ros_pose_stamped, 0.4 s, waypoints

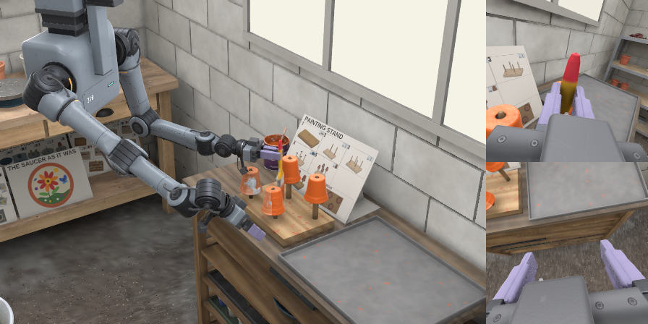R 734 -298 1177, 39 52 -76, 80 -59 0, 94. L 650 238 1131, 100 -1 1, -1 -100 0, 20. Base. Camera 1303 -1848 2300, -31 82 -48, 94 35 -1
right_pose: {position: {x: 0.7344, y: -0.2983, z: 1.1772}, orientation: {x: -0.838, y: -0.423, z: -0.307, w: 0.154}}
right_gripper: {position: 0.0940}
left_pose: {position: {x: 0.6502, y: 0.2383, z: 1.1311}, orientation: {x: 0.704, y: -0.004, z: 0.711, w: 0.004}}
left_gripper: {position: 0.0201}
base: {forward: 0.0000, left: 0.0000, turn_left: 0.000}

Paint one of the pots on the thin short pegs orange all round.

right_pose: {position: {x: 0.7345, y: -0.2976, z: 1.1773}, orientation: {x: -0.838, y: -0.423, z: -0.307, w: 0.154}}
left_pose: {position: {x: 0.6506, y: 0.2292, z: 1.1894}, orientation: {x: 0.704, y: -0.003, z: 0.710, w: 0.006}}
left_gripper: {position: 0.0001}
base: {forward: 0.0001, left: 0.0000, turn_left: 0.000}
